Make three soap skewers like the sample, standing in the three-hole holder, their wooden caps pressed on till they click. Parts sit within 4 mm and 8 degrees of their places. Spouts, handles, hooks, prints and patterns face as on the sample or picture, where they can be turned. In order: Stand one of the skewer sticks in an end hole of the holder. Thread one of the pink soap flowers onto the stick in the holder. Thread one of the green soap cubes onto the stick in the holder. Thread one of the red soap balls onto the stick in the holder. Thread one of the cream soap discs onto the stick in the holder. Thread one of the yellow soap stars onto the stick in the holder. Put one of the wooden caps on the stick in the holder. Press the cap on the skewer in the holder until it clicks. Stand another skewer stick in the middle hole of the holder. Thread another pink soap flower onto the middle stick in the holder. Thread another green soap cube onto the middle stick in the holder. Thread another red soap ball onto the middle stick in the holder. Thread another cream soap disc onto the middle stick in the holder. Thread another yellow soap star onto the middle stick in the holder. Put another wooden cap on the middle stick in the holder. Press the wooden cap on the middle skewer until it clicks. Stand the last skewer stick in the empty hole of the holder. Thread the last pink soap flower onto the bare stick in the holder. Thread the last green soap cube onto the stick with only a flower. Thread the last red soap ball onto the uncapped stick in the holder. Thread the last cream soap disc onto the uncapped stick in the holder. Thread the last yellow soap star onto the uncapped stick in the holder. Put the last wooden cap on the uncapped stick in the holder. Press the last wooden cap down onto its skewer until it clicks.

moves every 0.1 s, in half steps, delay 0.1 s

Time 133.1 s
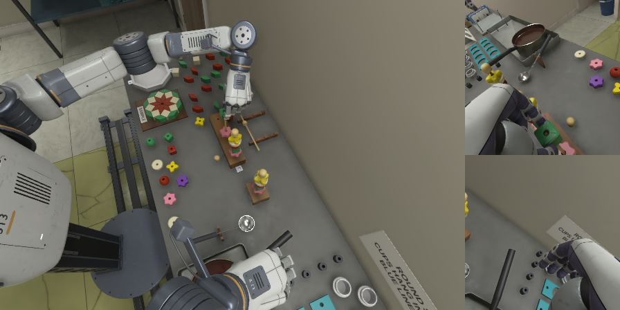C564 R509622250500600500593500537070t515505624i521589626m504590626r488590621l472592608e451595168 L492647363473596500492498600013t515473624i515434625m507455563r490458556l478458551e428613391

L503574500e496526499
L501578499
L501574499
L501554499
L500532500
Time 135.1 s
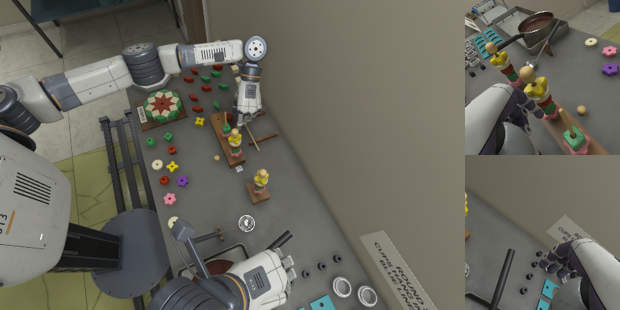C564 R509622250500600500593500537070t515505624i521589626m504590626r488590621l472592608e451595168 L501653363473596498487499599038t514490624i515416625m507457572r490460563l479461557e435615382

L487392494499480504500r500500502e483454528
L469402480497480503500m500500501r500500502e467470546
L453416466496480504500l501500501
L431442454496478504500r500500501
L418466445496478504500
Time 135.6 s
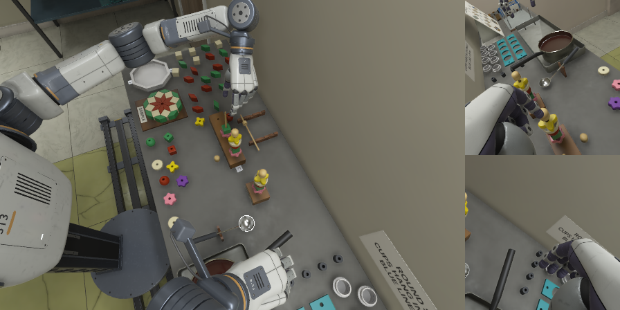C564 R509622250500600500593500537070t515505624i521589626m504590626r488590621l472592608e451595168 L494629358471595491471500596038t515490624i515416625m507457574r490460565l479461559e428606391

L410486438496480504500l500500501
L409496437496482504500e428510553
L409500434497484503500e433510544
L409502434497484503500e435508539
L408506435496482504500e442506531
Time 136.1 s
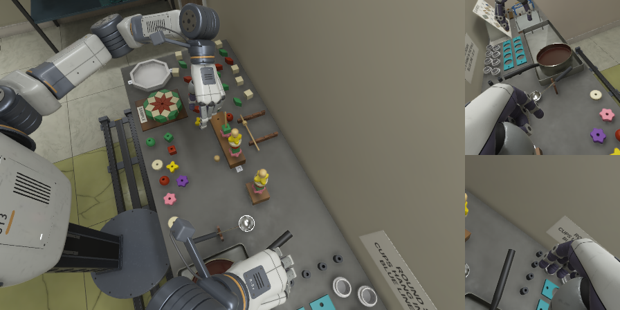C564 R509622251500600500593500537070t515505624i521589626m504590626r488590621l472592608e451595168 L471625342471594485456500590038t515490624i515416625m507457574r490460566l479461560e411609405

L410512438496480504500e442502528
L415528442496480504500e442506526
L421546447496480504500e442508523
L431570457496480504500
L446586467496480504500
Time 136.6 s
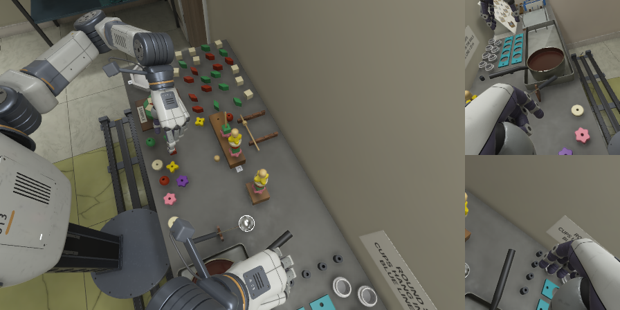C564 R509622250500600500593500537070t515505624i521589626m504590626r488590621l472592608e451595168 L450632327471593478441501581038t515490624i515416625m507457574r490460566l479461560e396611412

L462600479496480504500
L475606489497482503500
L480610493499484501500
L480610493499484501500
L478608494497484503500
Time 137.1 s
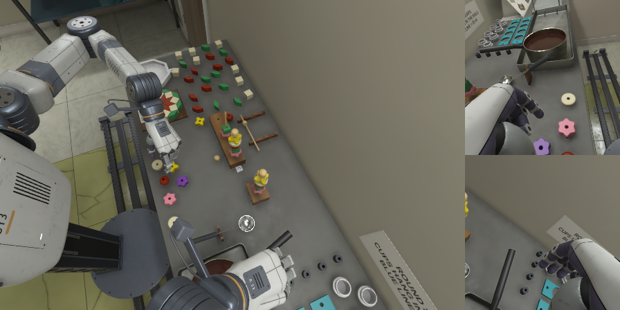C564 R509622251500600500593500537070t515505624i521589626m504590626r488590621l472592608e451595168 L442658322472592471429501570038t515490624i515416625m507457574r490460566l479461560e384617415

L483602495497484503500
L486582495499486501500e487516499
L490556496500490500500
L494528500
L497510500
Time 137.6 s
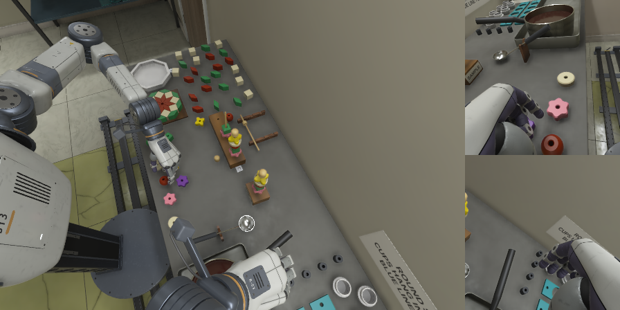C564 R509622251500600500593500537070t515505624i521589626m504590626r488590621l472592608e451595168 L438678321474590466421500562038t515490624i515416625m507457574r490460566l479461560e380622415

hold
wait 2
L500512500t500495500i500505500
L501526499
L500534500i500505500
L501530501501500501500t500496500i500505500
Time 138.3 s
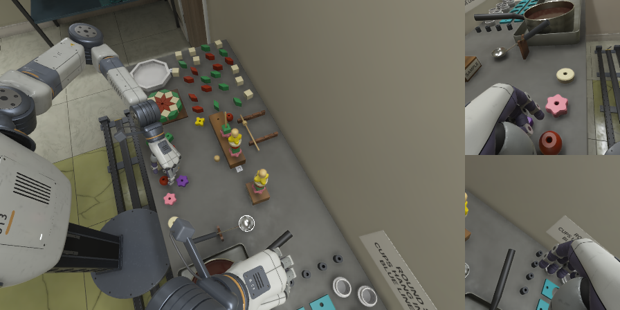C564 R509622250500600500593500537070t515505624i521589626m504590626r488590621l472592608e451595168 L438680321474591466421500562035t515488624i515419625m507457574r490460566l479461560e380623415

L500524500i500505500
L500520500t500497500i500505500
L500512500t500496500i500505500
Lt500496500i500505500
Lt500496500i500505500
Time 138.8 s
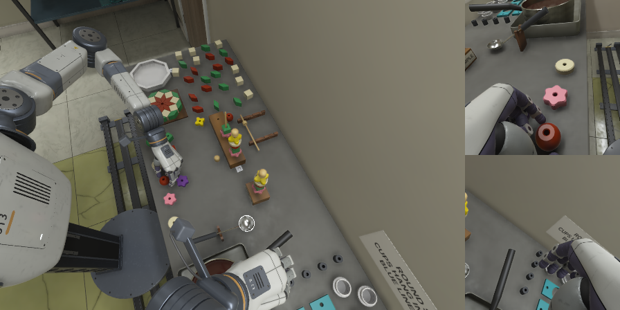C564 R509622250500600500593500537070t515505624i521589626m504590626r488590621l472592608e451595168 L438687321474591467421500562025t515482624i515427625m507457574r490460566l479461560e380626414

Lt500496500i500505500
Lt500496500i500505500
L500496500t500498500i500502500
L501478501t501495499i501505499m500500498r500500498l500500498
L506456505m500500497r500500497
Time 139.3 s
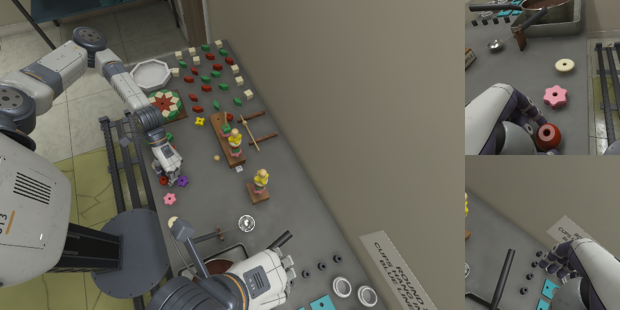C564 R509622251500600500593500537070t515505624i521589626m504590626r488590621l472592608e451595168 L438687321474591467421500562019t515479625i515431626m507457574r490460566l479461560e380626414

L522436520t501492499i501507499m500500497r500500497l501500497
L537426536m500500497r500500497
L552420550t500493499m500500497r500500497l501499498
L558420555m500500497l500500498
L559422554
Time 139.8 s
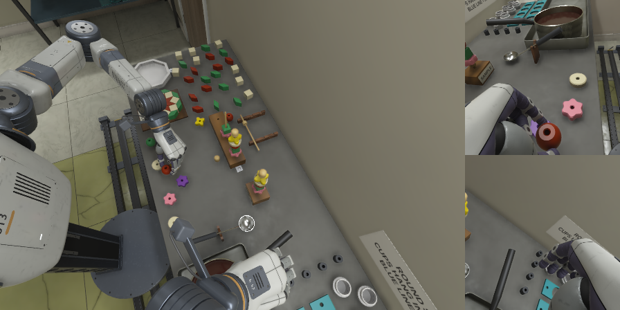C564 R509622250500600500593500537070t515505624i521589626m504590626r488590621l472592608e451595168 L443674326474591467421500562018t515478625i515432626m507457570r490460562l479461557e380620415

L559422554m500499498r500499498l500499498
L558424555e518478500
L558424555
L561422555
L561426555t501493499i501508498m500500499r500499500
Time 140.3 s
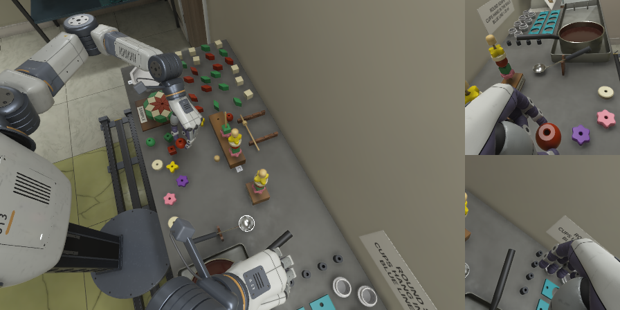C564 R509622250500600500593500537070t515505624i521589626m504590626r488590621l472592608e451595168 L458654340474591467421500562019t515478624i515432626m507456567r490459559l479459554e384615415

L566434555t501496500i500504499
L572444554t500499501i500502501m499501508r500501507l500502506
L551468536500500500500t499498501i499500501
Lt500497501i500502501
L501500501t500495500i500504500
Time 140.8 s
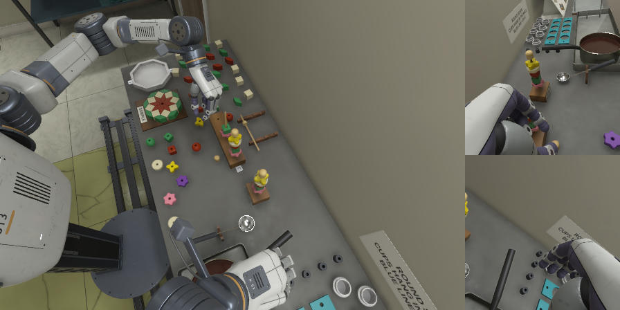C564 R509622251500600500593500537070t515505624i521589626m504590626r488590621l472592608e451595168 L475637354474591467421500562007t515470624i516440625m506457573r490460564l479461558e395613412

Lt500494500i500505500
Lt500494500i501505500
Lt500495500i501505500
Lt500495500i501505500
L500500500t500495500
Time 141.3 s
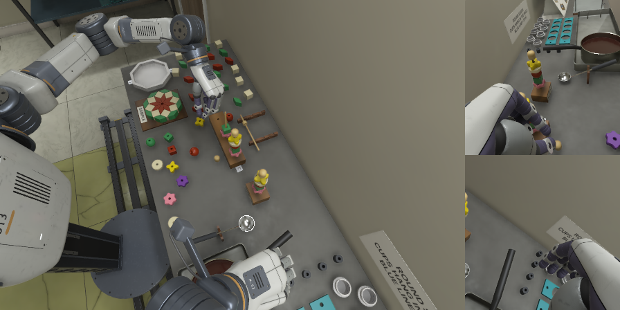C564 R509622251500600500593500537070t515505624i521589626m504590626r488590621l472592608e451595168 L475637354474591467421500562000t515463625i516445626m506457574r490460566l478461560e395613412

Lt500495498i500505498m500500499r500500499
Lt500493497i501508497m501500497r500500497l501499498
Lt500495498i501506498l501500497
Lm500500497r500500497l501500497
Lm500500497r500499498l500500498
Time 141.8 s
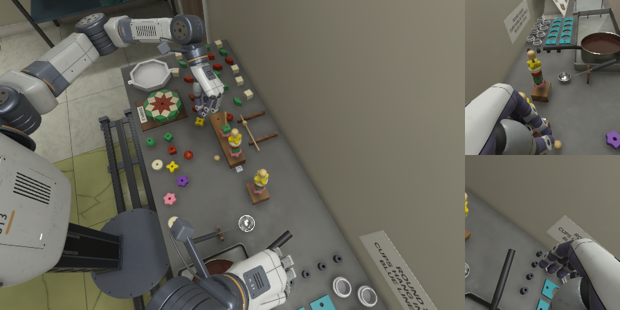C564 R509622251500600500593500537070t515505624i521589626m504590626r488590621l472592608e451595168 L475637354474591467421500562000t515460624i517449625m506457573r490460564l479461558e395613412

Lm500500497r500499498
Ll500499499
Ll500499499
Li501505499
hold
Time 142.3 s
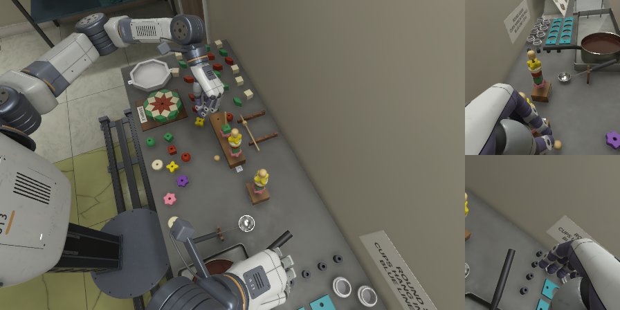C564 R509622250500600500593500537070t515505624i521589626m504590626r488590621l472592608e451595168 L476637354474591467421500562000t515460624i517449625m507456569r490459561l479460556e395613412

hold
L490522496500496500500t500499499i500500499
L478548491500492500500t500512500i498486502m500500502r500500502l500500502
L465578485500486500500t500526500i498472502m500500505l500501504
L457594482500484500500t500528500i498468501m500500505
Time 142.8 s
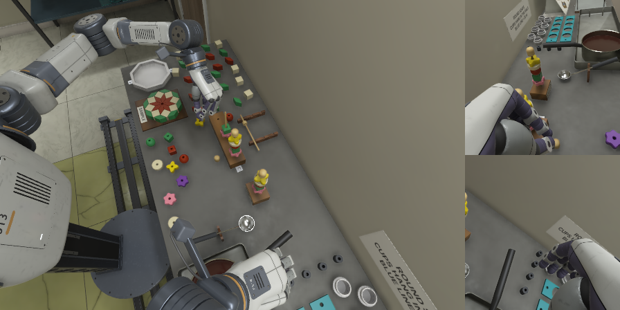C564 R509622250500600500593500537070t515505624i521589626m504590626r488590621l472592608e451595168 L474641353474591466420499560000t515463624i517449626m507457569r490459561l479460555e393614413

L452604481500482500500i499475498r500500502
L454606480500480500500i499489498
L454606480499480499500r500500502
L454602480499482499500
L462582485500486500500t500499500r500501502
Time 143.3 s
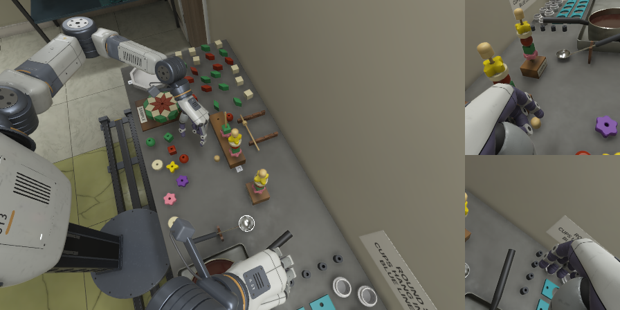C564 R509622250500600500593500537070t515505624i521589626m504590626r488590621l472592608e451595168 L463666348480591462411500546039t514491624i515416626m507457574r490459565l478461559e379618416

L473558489500490500500
L487530494
hold
hold
hold
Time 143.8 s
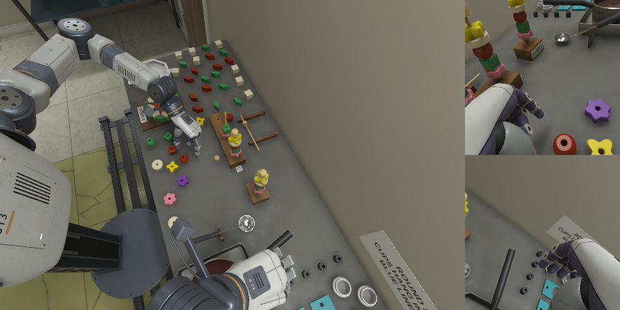C564 R509622250500600500593500537070t515505624i521589626m504590626r488590621l472592608e451595168 L457679346483590461408500539039t515490624i515416626m507457574r491460566l478461559e374619416

L497500497504494498500
L494500495508488500500
L488500492513482498500
L485498487515478495500
L484498485515474495500e493492502
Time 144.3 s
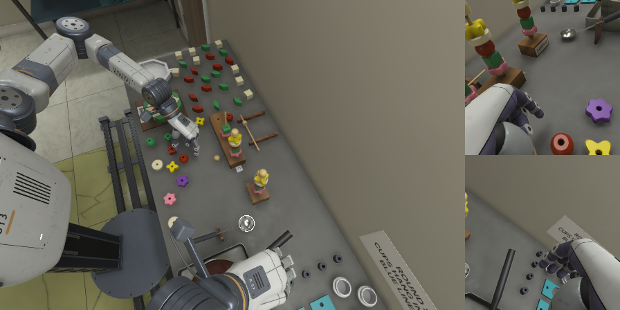C564 R509622251500600500593500537070t515505624i521589626m504590626r488590621l472592608e451595168 L456679345486592464406499533038t514490624i515416626m507457574r491460566l478461559e373619416

L485498487515474495500e500496500
L490498491514480496500
L494498492508486497500
hold
hold
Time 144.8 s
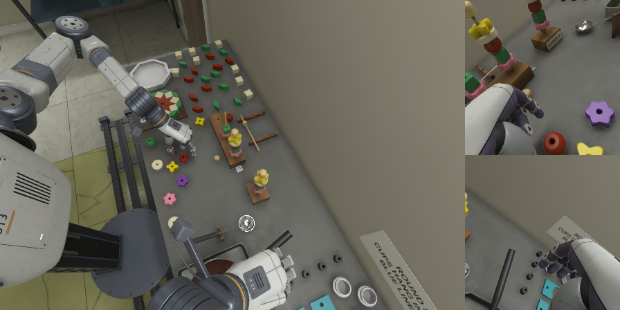C564 R509622250500600500593500537070t515505624i521589626m504590626r488590621l472592608e451595168 L453679342497596474401500514038t514490624i515416626m507457574r491460566l479461559e372618417

L499502501501500501500
hold
L500500500
hold
L500506500t500496500i500502500
L500518500
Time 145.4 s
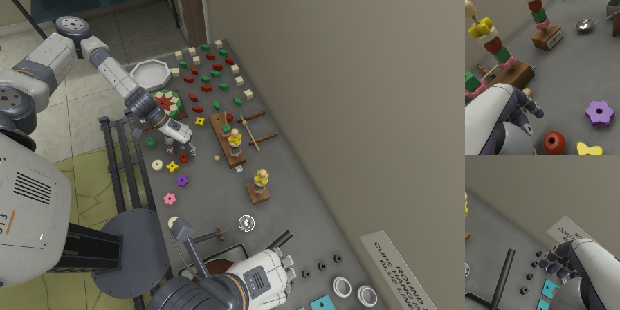C564 R509622251500600500593500537070t515505624i521589626m504590626r488590621l472592608e451595168 L453679342496597475401500514038t514490624i515416626m507457574r491460566l478461559e373618417

L500528500t500496500i500503500
L500532500t500496500i500503500
L500528500i500504500
L500522500t500497500i500505500
L500514500t500496500i500506500
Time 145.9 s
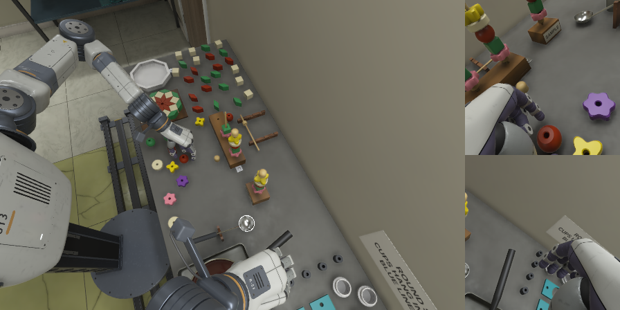C564 R509622251500600500593500537070t515505624i521589626m504590626r488590621l472592608e451595168 L453686342496597474401500514030t514484624i515421626m507457574r491460566l478461559e373621416

L500508500i500506500
Lt500496500i500508500
Lt500496500i500508500
Lt500496500i500508500
Lt501496500i501508500
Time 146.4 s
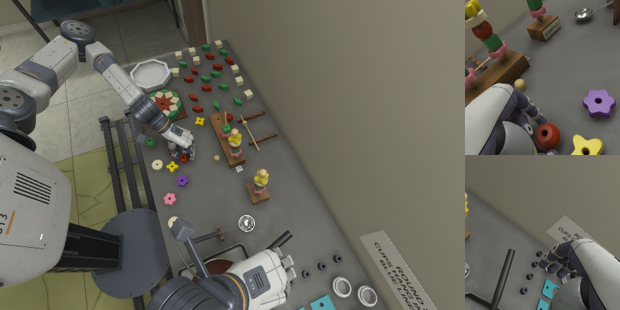C564 R509622251500600500593500537070t515505624i521589626m504590626r488590621l472592608e451595168 L453687342496597475401500514020t515479625i515431626m507457574r491460566l479461559e374621416

Lt501497499i501506498r500500499
Lt501493499i501507498m500500497r500500497l500500498
L500488500
L501464501m500500497r500500497l501500497
L515440508500502500500t500494499m500500497r500500497
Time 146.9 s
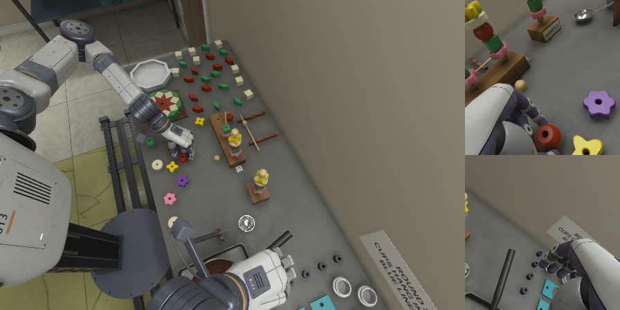C564 R509622251500600500593500537070t515505624i521589626m504590626r488590621l472592608e451595168 L453685342496597474401500514019t515479625i515433626m507456571r491460564l478461557e373621416

L535420518500506500500m500500497l501499498
L551410524500510500500
L560404530500510500500m500500498r499499498l500499498
L562404529500510500500
L563404532499510499500
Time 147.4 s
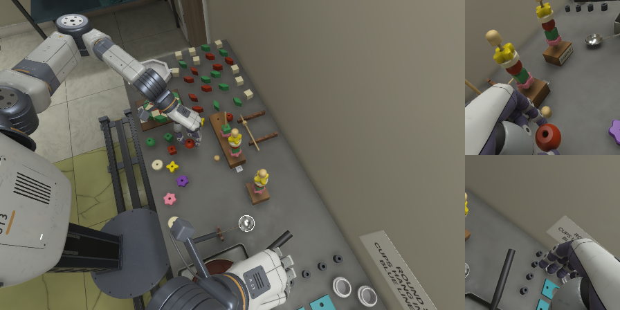C564 R509622251500600500593500537070t515505624i521589626m504590626r488590621l472592608e451595168 L463664348495597475402500520019t515479625i515433626m507456567r490460560l479460554e376616417

L563406532499512499500e542480495
L563406532500512500500r500499499
L565408532500512500500
L570414533500510500500
L576434539500512500500
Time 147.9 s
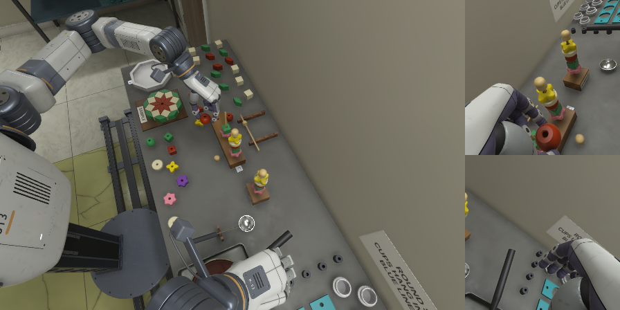C564 R509622251500600500593500537070t515505624i521589626m504590626r488590621l472592608e451595168 L479641356493597475405500530019t515479625i515433626m507456567r490459559l479459554e388612415

L583464543500514500500
L576498539500512500500
L558524528500508500500
L531528517
L512516508
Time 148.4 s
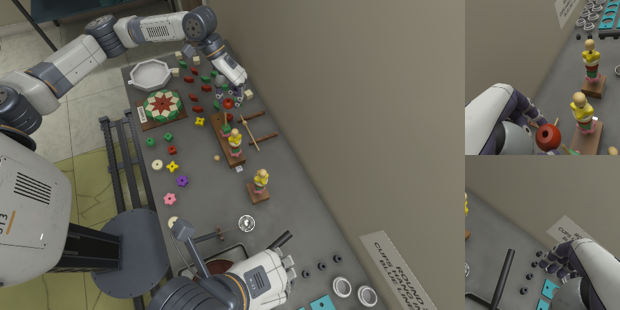C564 R509623251500600500593500537070t515505624i521589626m504590626r488590621l472592608e451595168 L497637365490596476408500539019t515479625i515433626m507456567r490459559l479459554e403612409

L501504501501500499500
hold
hold
L488504492500500503500
L477506484499500507500
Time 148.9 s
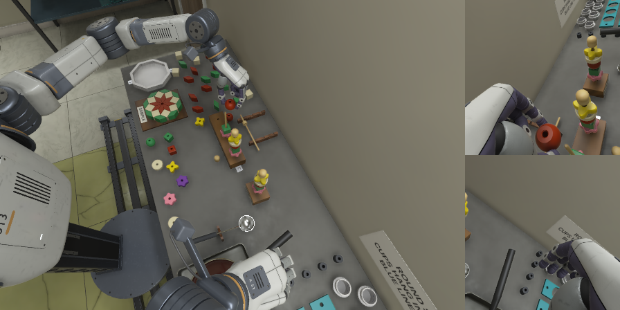C564 R509622250500600500593500537070t515505624i521589626m504590626r488590621l472592608e451595168 L497638365490597476408500539019t515479625i515433626m507456567r490459559l479459554e404613408

L475510486
L485514492499500504500
L494518497499500501500
L500522500
L499526501
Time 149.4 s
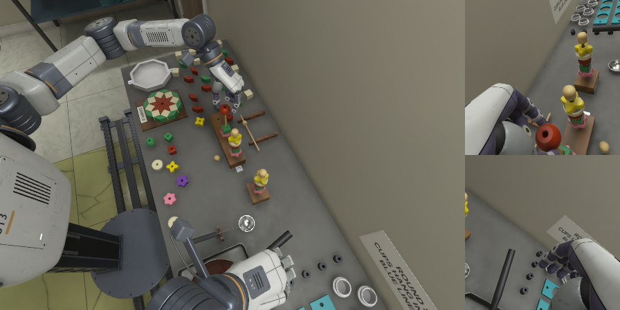C564 R509622250500600500593500537070t515505624i521589626m504590626r488590621l472592608e451595168 L493641362486596475408497539019t515479625i515433626m507456567r490459559l479459554e402614409

L497532503e492504503
L499546501
L500560500
L501568499
L503566500
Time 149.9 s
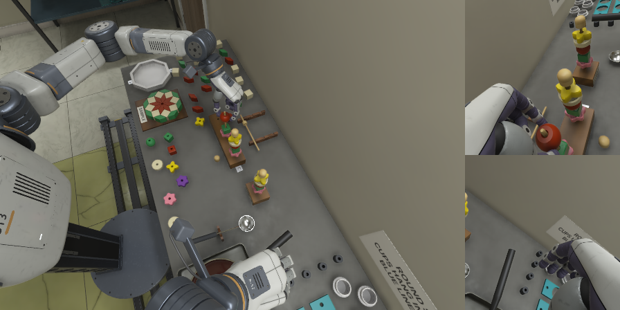C564 R509622250500600500593500537070t515505624i521589626m504590626r488590621l472592608e451595168 L493653363486596475408497539019t515479625i515433626m507456567r490459559l479459554e401617410

L503548500
L501528499
L500512500
hold
L500500500
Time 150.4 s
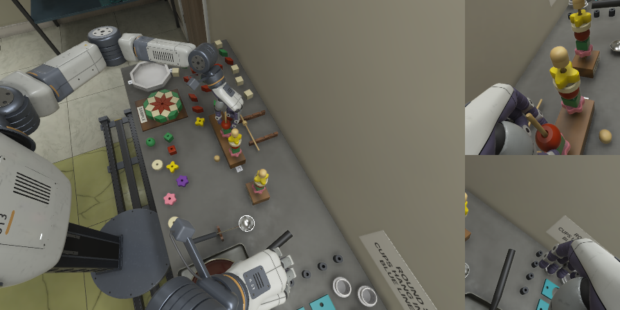C564 R509622250500600500593500537070t515505624i521589626m504590626r488590621l472592608e451595168 L493662363486596475408497539019t515479625i515433626m507456567r490459559l479459554e400621409

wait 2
Lt500497499i501503499
L500500500t499500500i500501500
L500502500t500502500i500498500
L500498500t500504500i500496500
L500476500t501510500i500487500m500500502r500500502l500500501
L500450500t500514500i500481500m500500504
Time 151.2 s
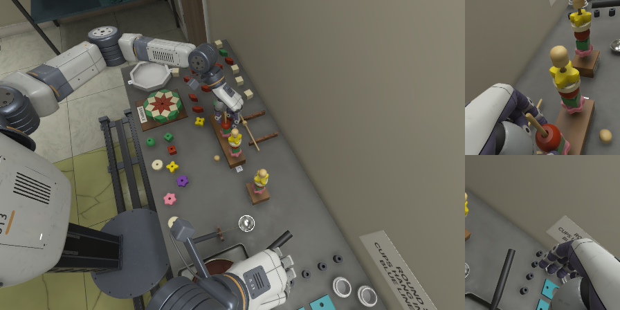C564 R509622251500600500593500537070t515505624i521589626m504590626r488590621l472592608e451595168 L493662362487596475408497539022t515481625i515431626m507456567r490459559l479459554e400621409

L500424500t500509500m500500505l500501502
L496414499i500493499m499500504r500500502e506468503
L481422491500504500500m499500503l500500502e497468506
L458444484500510500500r500500502l500500502e482476511
L431484472500516500500r500500502e456490519
